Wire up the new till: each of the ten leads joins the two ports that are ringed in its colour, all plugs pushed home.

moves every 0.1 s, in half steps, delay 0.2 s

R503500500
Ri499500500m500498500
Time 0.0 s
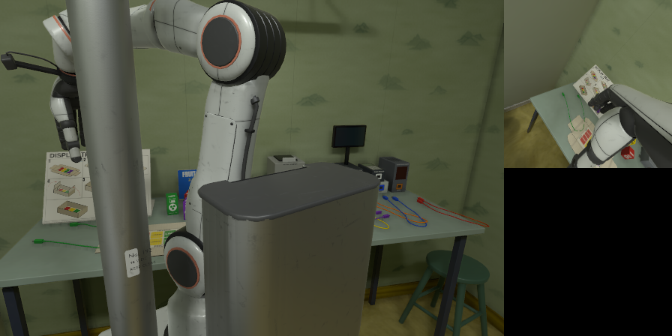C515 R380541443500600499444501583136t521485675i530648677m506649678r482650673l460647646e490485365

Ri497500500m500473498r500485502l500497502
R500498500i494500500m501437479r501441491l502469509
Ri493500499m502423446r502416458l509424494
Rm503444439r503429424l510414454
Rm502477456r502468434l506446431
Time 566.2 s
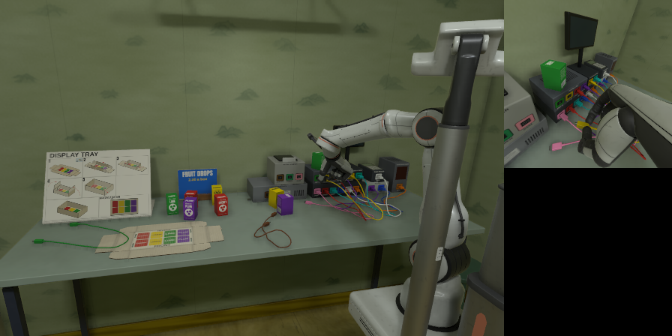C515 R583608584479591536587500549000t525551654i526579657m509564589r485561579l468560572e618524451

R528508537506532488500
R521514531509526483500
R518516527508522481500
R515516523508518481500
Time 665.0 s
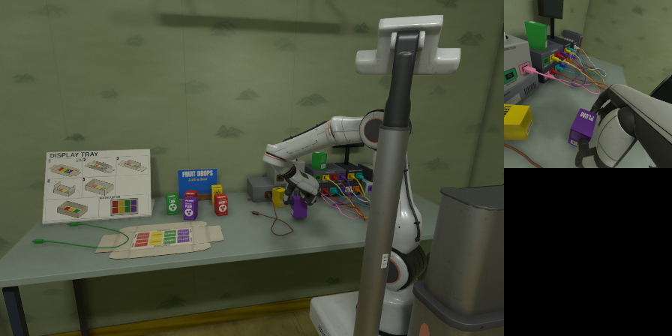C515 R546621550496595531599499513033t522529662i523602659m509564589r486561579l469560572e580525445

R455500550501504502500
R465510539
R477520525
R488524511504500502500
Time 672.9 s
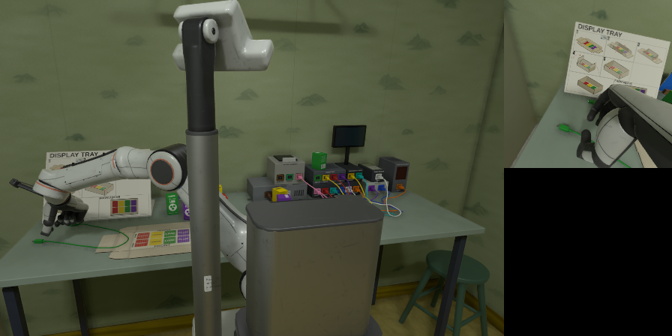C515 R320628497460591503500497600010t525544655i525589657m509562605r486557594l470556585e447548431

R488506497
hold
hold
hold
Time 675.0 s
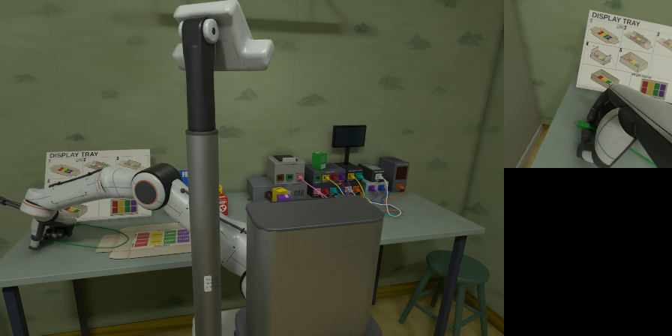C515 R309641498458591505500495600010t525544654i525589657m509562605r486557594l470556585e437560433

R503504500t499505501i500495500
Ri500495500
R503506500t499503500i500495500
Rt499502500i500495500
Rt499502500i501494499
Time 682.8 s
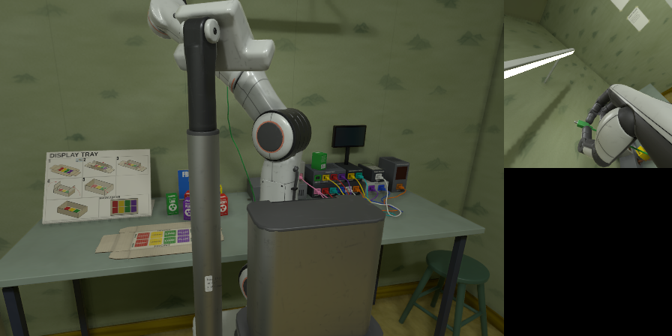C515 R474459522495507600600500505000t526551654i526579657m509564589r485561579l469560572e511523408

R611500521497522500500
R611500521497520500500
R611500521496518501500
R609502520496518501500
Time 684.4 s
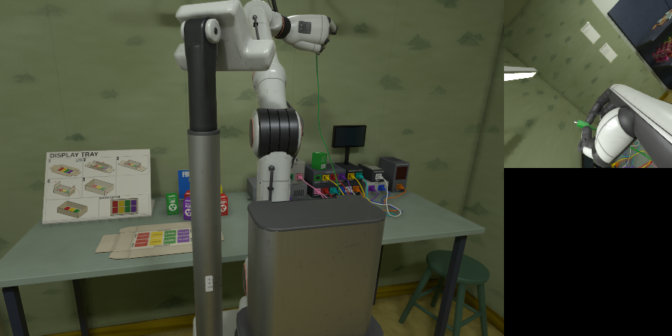C515 R553460537537514592593500463000t526551654i526579657m509564589r485561579l469560572e506522411

Rt503517491i503484491m500501497r500501498l500501498
Rt503513494i502488494
Rt502511495i502490495m500500499l500500499
Rm500499501r500500501l501499501
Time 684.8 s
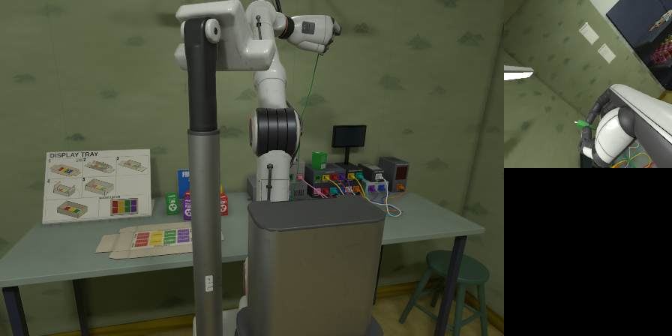C515 R556460538538515591592500462000t526551654i526579657m509564588r485561579l468560572e506522413

hold
R499500498
hold
R499500498
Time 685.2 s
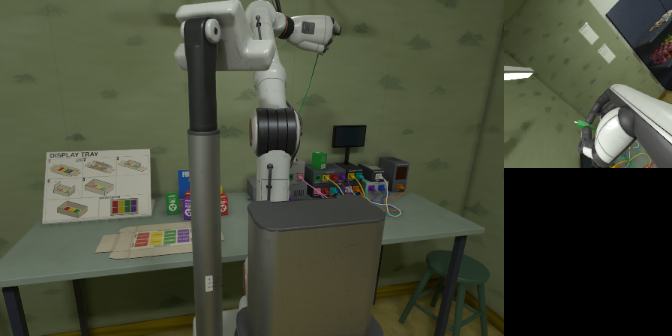C515 R555460538538515591592500461000t526551654i526579657m509564587r485562578l468560571e506522413

hold
hold
Rm500500501
hold
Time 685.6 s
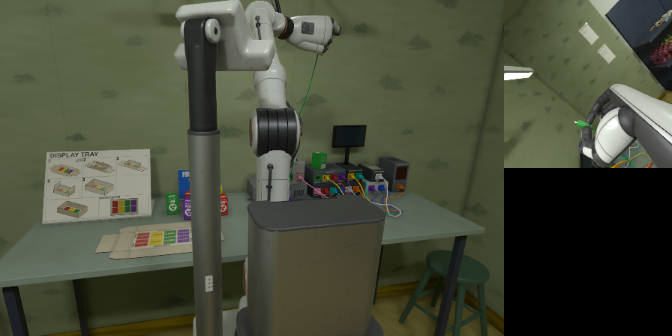C515 R555460538538515591592500461000t526551654i526579657m509564587r485562579l468560571e506522412

hold
hold
hold
hold
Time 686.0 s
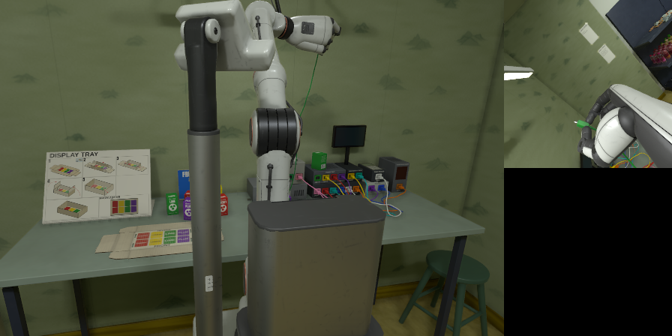C515 R555460538538515591592500461000t526551654i526579657m509564588r485562579l468560571e506522412

hold
hold
hold
hold
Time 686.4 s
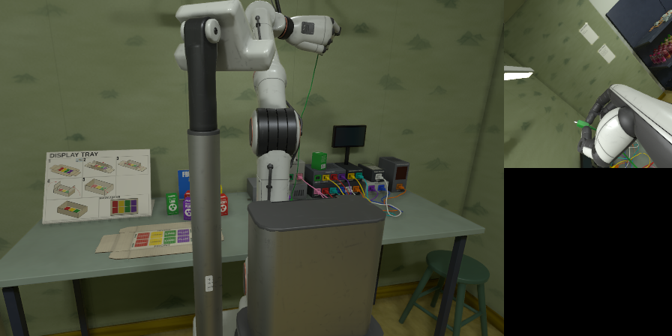C515 R555460538538515591592500461000t526551654i526579657m509564588r485562579l468560571e506522412

hold
hold
hold
hold
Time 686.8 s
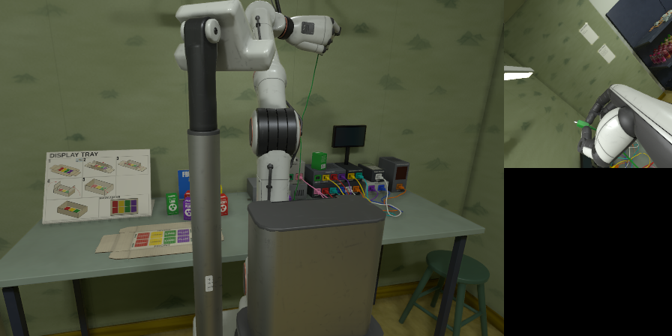C515 R555460538538515591592500461000t526551654i526579657m509564588r485562579l468560571e506522412

hold
hold
hold
R502522499494500502500
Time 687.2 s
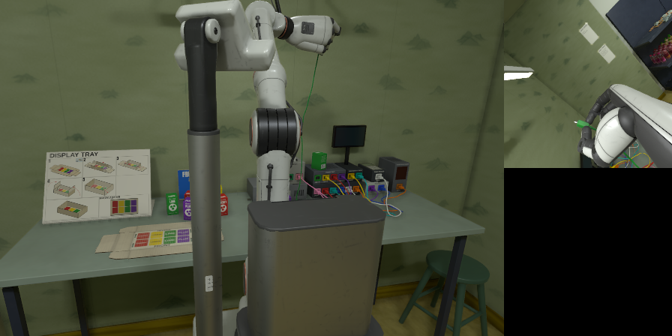C515 R555460538538515591592500461000t526551654i526579657m509564588r485562579l468560571e506522412

R504548499486500505500
R508572501480500507500
R517588502476498508500t502514493i502488493l501500501
R533590500476496508500t503517491i503485491
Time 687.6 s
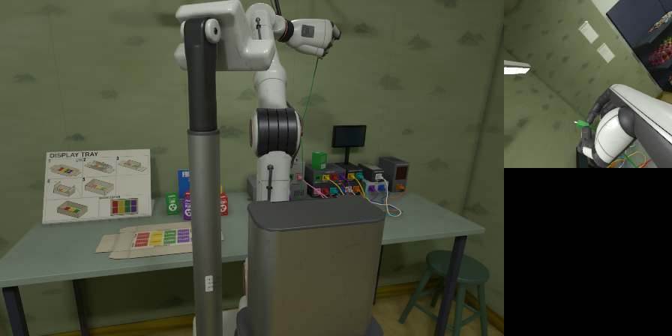C515 R555466538538520591592500461000t526551654i526579657m509564588r486562579l468560571e506522411

R549588498478494507500t503519490i503483490
R559584498479492509500t503522488i504481488
R562582498480492507500t504524487i505478487
R562578498480492507500t504525486i505477486
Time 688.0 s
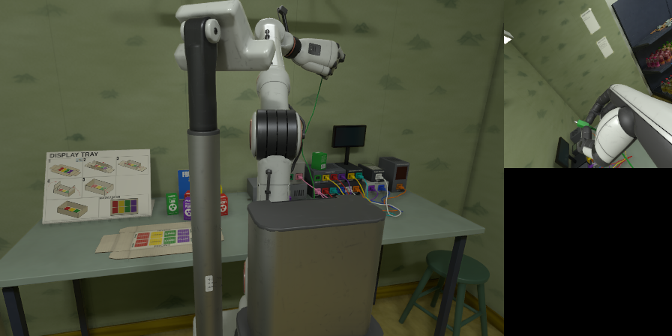C515 R562486538534536587593499464000t526551654i526579657m509564588r485562579l468560572e506523404

R562580498480492507500
R564582499482492506500
R564580499484492505500
R564580502484492502500
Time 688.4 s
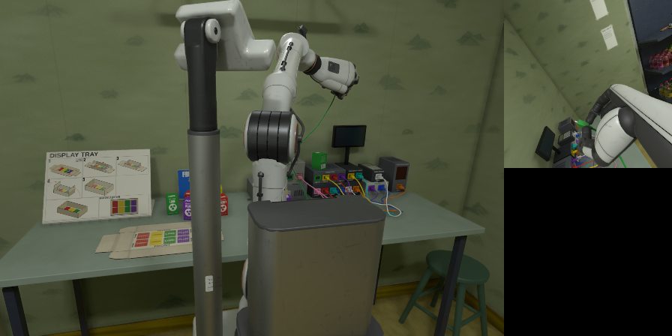C515 R575505538525550583596500471000t526551654i526579657m509564588r485562579l468560572e504523401

R564582502484492502500
R564582502484492502500
R566580500485492504500
R564582502487492502500
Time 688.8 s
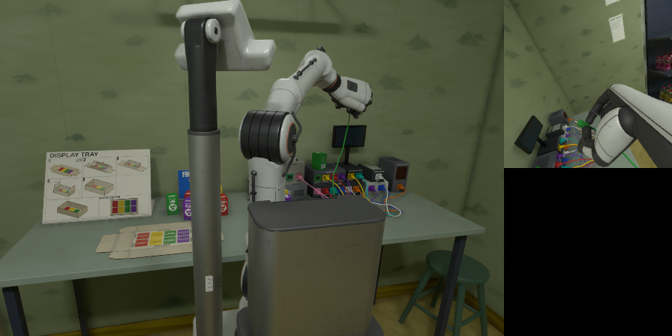C515 R588523538518560578598500478000t526551654i526579657m509564588r485562579l468560572e502523403

R561582504486492501500
R548586514484492502500
R532588526486490501500
R512592536484488499500
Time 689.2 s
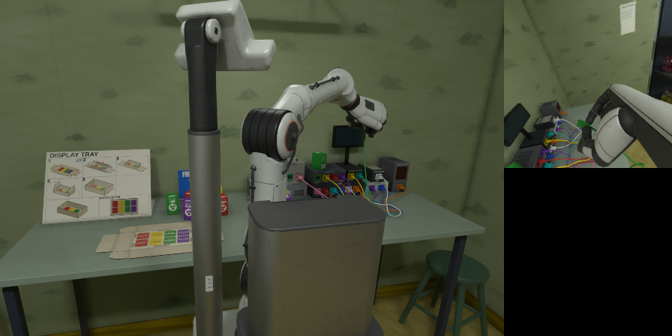C515 R602542538511568572599500485000t526551654i526579657m509564588r485562579l468560572e504523409

R498590544486486498500
R492590549487486500500
R489590548487486500500
R488588550487486500500
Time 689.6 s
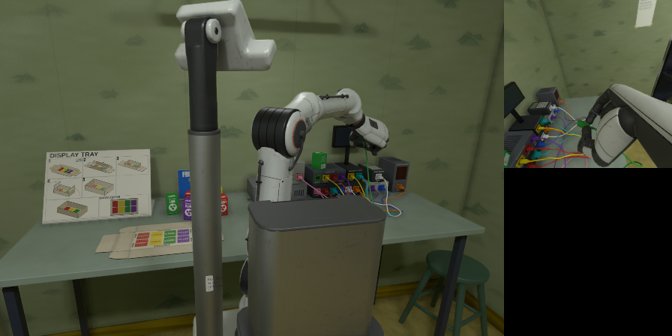C515 R605562545504576565600499495000t526551654i526579657m509564588r485562579l468560572e510523416

R486586554487488500500
R477574563489490496500
R467564573493492490500
R462556579493496488500
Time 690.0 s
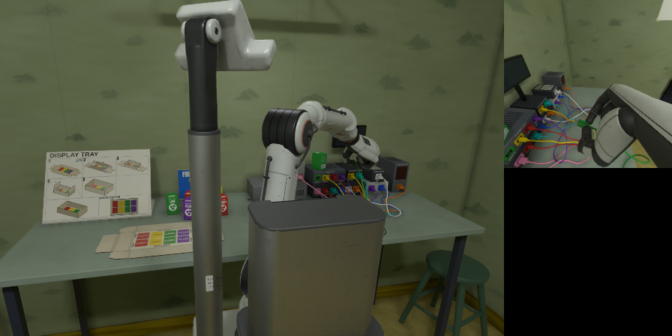C515 R603580554498582557600500504000t526551654i526579657m509564588r485562579l468560572e515524426

R461552580492498486500
R459550581493498485500t503524486i505479487
R459550581495498486500i505478487
R462548579496498488500t503525485i505477486
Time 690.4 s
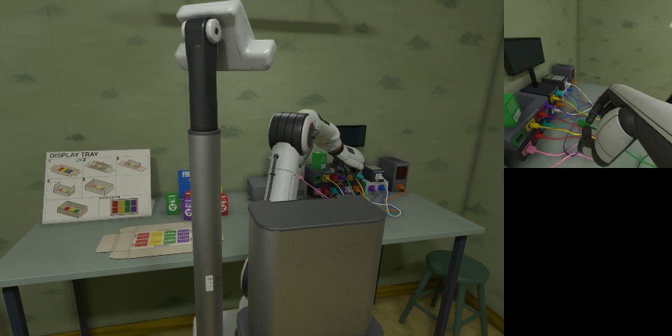C515 R596595569501586551599494509000t526551654i526579657m509564588r485562579l468560572e519528439

R464546575496496488500
R471544565498498491500
R480538550499500496500
R488528537
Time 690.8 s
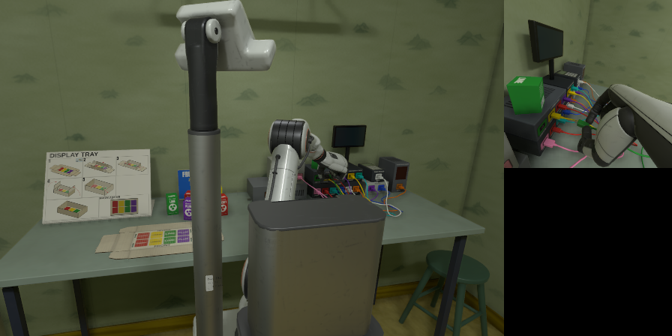C515 R588606587508588546598484512000t526551654i526579657m509564588r485562579l468560572e520535454

R492520526502498499500
R495510514
R498502507t502522488i504481489l500500499
R498494504t502518490i503484491m500501498r500501498l500501498
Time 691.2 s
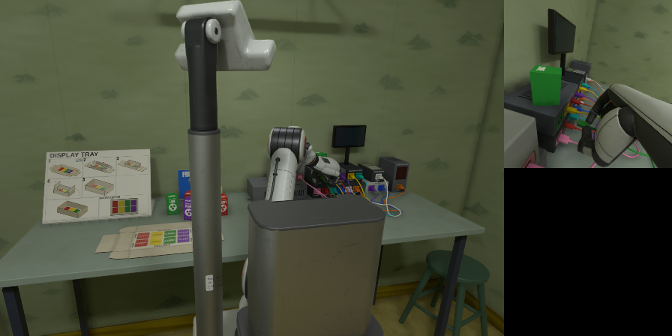C515 R584615598511589545597481513000t526551654i526579657m509564588r485562579l468560572e520540463

Rt501513493i502488494
R499498498t501512494i502490495m500500499l501500500
Rm500500501r500499500
hold
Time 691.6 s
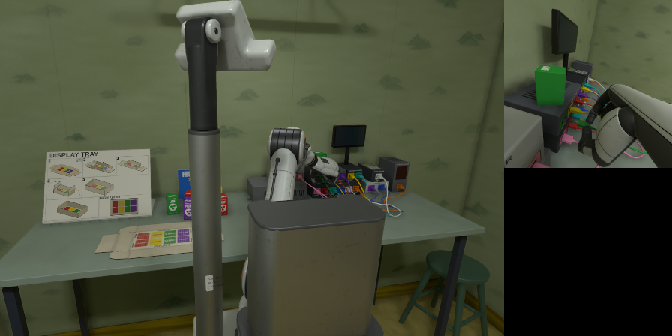C515 R583615600511588546597481514000t526551654i526579657m509565587r486562578l468561571e520541464

hold
hold
hold
R498496497m500499501r500500501l501499501
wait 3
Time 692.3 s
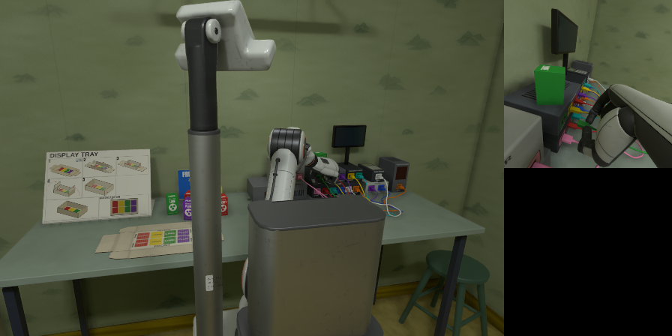C515 R583615600511588546597481513000t526551654i526579657m509565588r486561578l468560571e520541464

R496498508497496500500
R493498518497494500500
R493500520497496500500
R495498519
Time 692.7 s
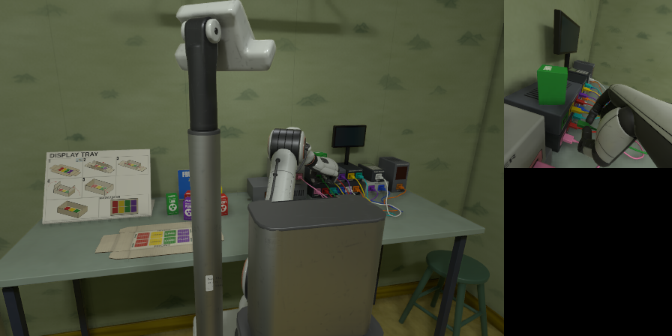C515 R583615600511589545597481515000t526551654i526579657m509564589r486561579l469559572e520541464

R495496514
R497498510
R497496510
R496498508
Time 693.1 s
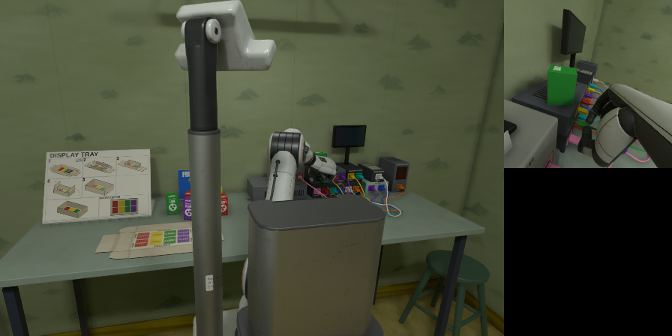C515 R582615605510589544597481517000t526551654i526579657m509564589r486561579l469559572e520544468

R496498505
hold
R498498501t503514492i503487493
R498498501t503517491i503485492
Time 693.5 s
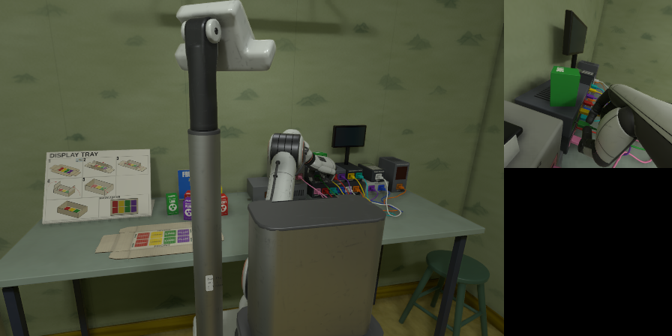C515 R582615607510589544597481517000t525551654i526580657m509564589r486561579l469559572e520545469

Rt503519490i503482490
Rt504521488i503480488
Rt504523487i503478486
R494498502500500500500t504524486i501476484
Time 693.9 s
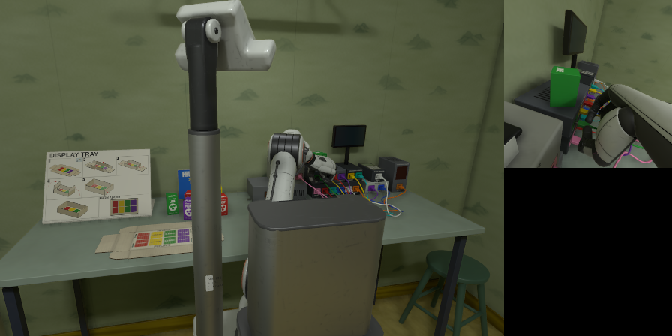C515 R582615607510589544597481516000t526552653i529580657m509564589r486561579l469559572e520546470

Ri504476485
hold
hold
hold
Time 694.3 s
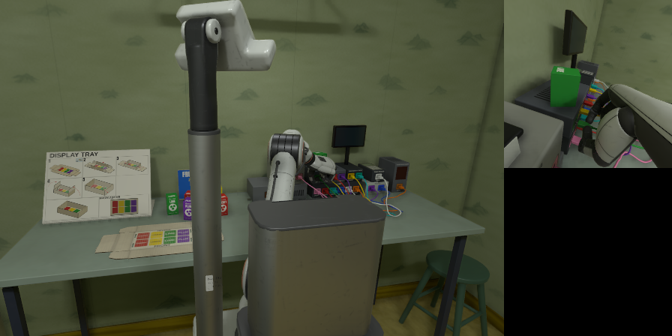C515 R581615607510589544597481516000t525552654i526580657m509564589r486561579l469559572e520546470

hold
hold
R497498502502502499500
R496498505502504499500
R495498506500504500500
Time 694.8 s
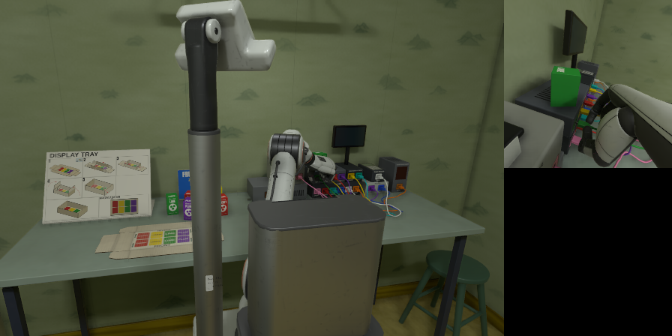C515 R581615607510589544597481516000t525552654i526580657m509564589r486561579l469559572e520546470

R495498506
R496498508500502500500
R494498509
R493498510499502498500
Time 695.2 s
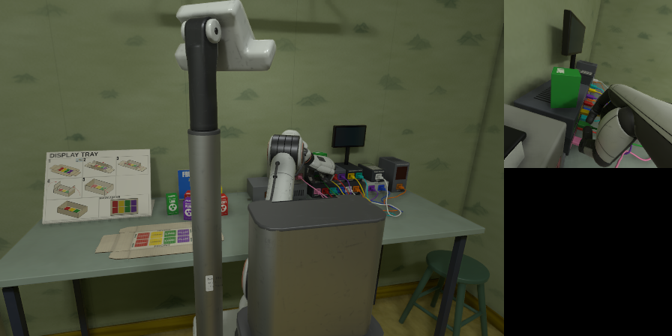C515 R581615608511589544597481513000t524552654i526580658m509564589r486561579l469559572e520547471

R493498510
hold
R495500506500500500500
hold
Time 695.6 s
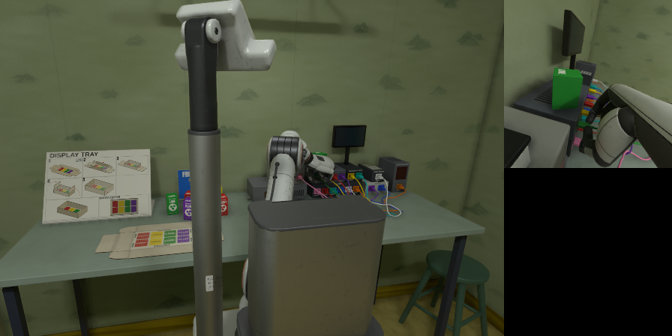C515 R581615609512589544597481512000t524552653i526580658m509564589r486561579l469559572e520548472

hold
R497498500500498500500
R496498495500496500500
R498498494499496498500
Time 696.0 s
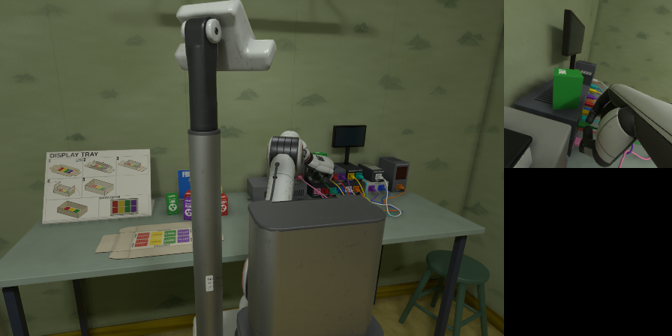C515 R581615609512589544598481511000t524552654i526580658m509564589r486561579l469559572e520548473

hold
R499496498t506523487i505478486
R497496502500502500500t505519490i504482489m500501499r499501499l500501499
R496498508500504500500t505515492i503486492m500501497r499501497l500501498
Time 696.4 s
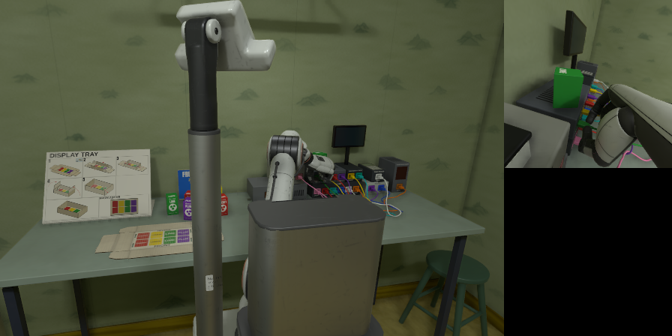C515 R581615608511589544597481514000t525552654i526580658m509564589r486561579l469559572e520547471

R494498512500504500500t505513493i503487493m500501498r499501498l500501499
R494498512t505516492i503484491m500499500r499500500l501500500
Rt505518490i503482489m500499502r500500501l501499501
R496496508502500499500t506521489i504480488l501499501
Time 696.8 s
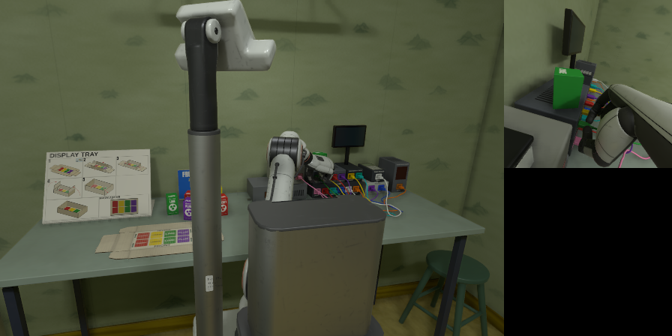C515 R581616609512589543598481511000t525552653i526580657m509565586r485562577l468560570e520549473

Rt503522488i503476484r500500501
Rt503523488l501500501
Ri503475483
hold
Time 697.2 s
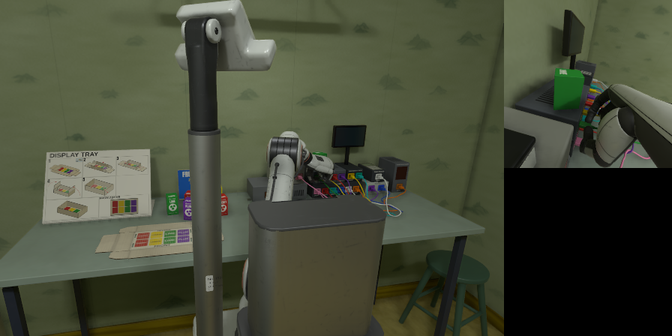C515 R581615610513589544598481510000t522553653i527580657m509564588r485562579l468559571e520549473

hold
R496500505
R496500508
hold
hold
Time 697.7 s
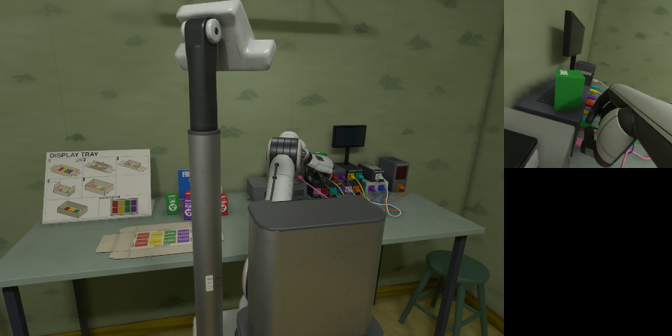C515 R581615610513589544598481510000t521553653i526580658m509564588r485562579l468560572e520549474

R492498506497498500500t505517492i504480488
R492500506497496500500t502506497i501493496
R492500506t500499500i501500500l500500501
Rt500498500i500501500l500500501
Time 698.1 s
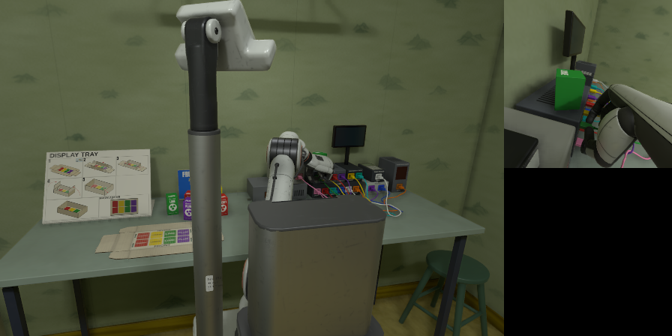C515 R581615610513589544598481510000t520553653i526580658m509564588r485562579l468560572e520549474

R494498505498498501500t500497500i500502500l501500500
R497492500t500497500i500501499l501500500
R499480496t500498500i500501499
R500470490t501500500
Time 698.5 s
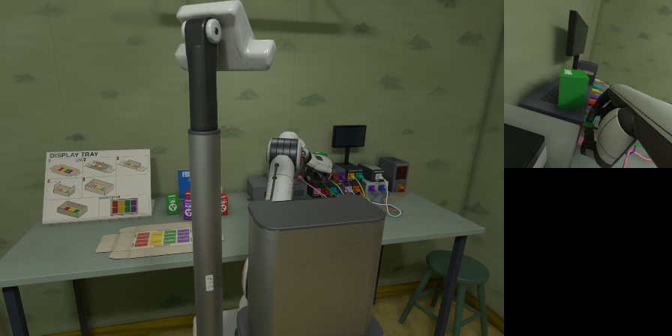C515 R580615611512589543598481512002t520551653i526583658m509564588r485562579l468560572e520550474

R505462476498498507500i500502500m500499503r500499502l500499502
R509462463497496515500t503500501m500499508r500500505l500500504
R512466456497496522500i500501500m500500510r500498506l501498505
R510476457497496522500m500500509r500497509l502497508
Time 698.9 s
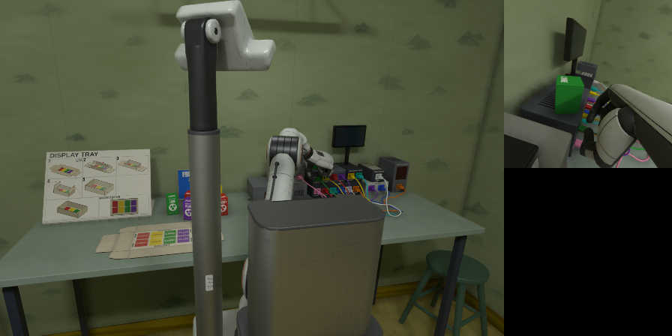C515 R580609608508590542598485513003t521550653i526585657m509563590r485561581l468559573e520548472

R507484467496496518500t502500501m499499508r500497507l501498505
R503492480497498510500m499500503r500500504l500500504
R500496493498498504500i500499499m500500503r500500503l501500502
Rm500500503l501499503
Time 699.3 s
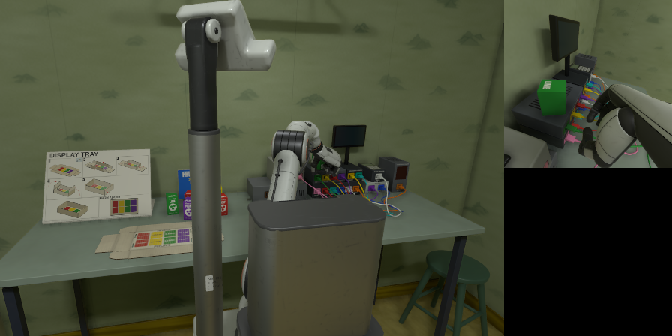C515 R582605600494591541599499516004t524549654i526586657m509562602r485558590l469556581e523543465

Rm500500503
Rm500500502r500499502
R501498494t500496500i499503500m500500501
R502496486500492500500t500495500i499504500
R502494476500482500500
